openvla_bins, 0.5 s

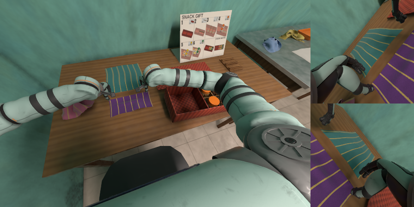R -63 -93 610, -3 51 86, -42 -78 45, 40, tips 12 13 105, 18 66 106, 3 66 106. L -257 -47 571, -4 51 86, 17 85 -50, 41, tips 13 -13 105, 18 -66 106, 3 -66 105. Base. Head -17 52. Camera 543, 4 -51 -86

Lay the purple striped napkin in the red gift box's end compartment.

122 133 124 129 111 101 139 128 128 128 128 128 128 128 128 128 120 128 122 127 138 145 145 128 128 128 128 128 128 128 128 128 128 128 128 128 128
